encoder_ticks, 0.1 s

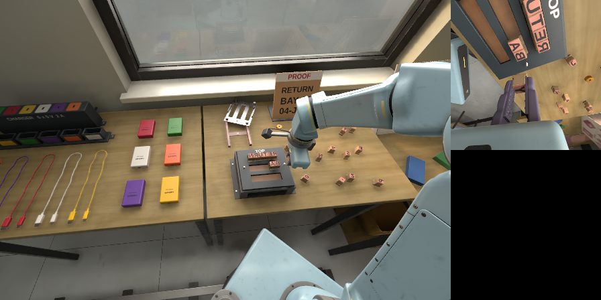R joints -30 19 12 119 -19 49 89, 378 266 128, 1 0 -100, 83 56 1, 18. Torso joints 502. Base. Camera -4 229 628, 45 35 -82, 62 -78 0
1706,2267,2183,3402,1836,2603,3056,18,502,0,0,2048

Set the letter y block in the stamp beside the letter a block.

1648,2280,2207,3386,1818,2609,3068,13,502,0,0,2048
